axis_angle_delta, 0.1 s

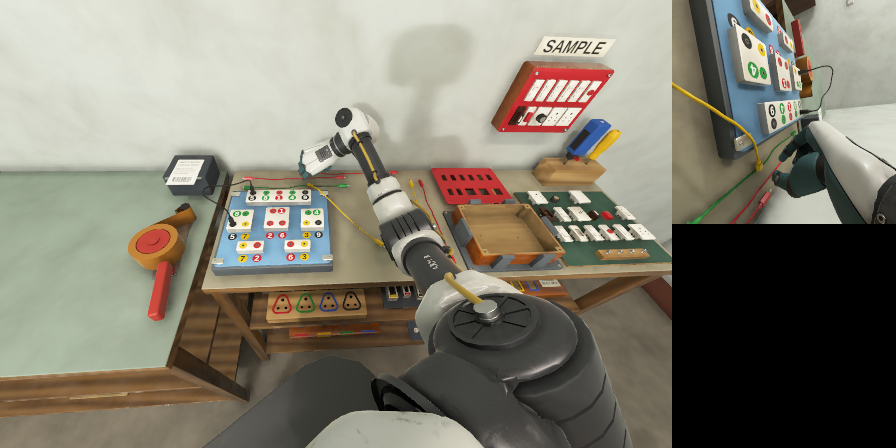R 623 -394 64, 55 -3 -83, 6 100 0, 5, tips 15 32 125, 15 61 125, 7 44 74, -10 40 66, -21 39 59. Base. Head -38 46. Camera 96 -54 578, 48 -42 -77, -61 -79 5

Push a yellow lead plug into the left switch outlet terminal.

position: -0.1 -0.1 -0.3; rotation: 0.86 0.00 -0.51 1.5; gripper: 0.6; thumb: 0.0 0.0 0.0; index: 0.0 0.0 0.0; middle: 0.0 0.0 0.0; little: 0.0 0.0 0.0
base: 0.0 0.0 0.0
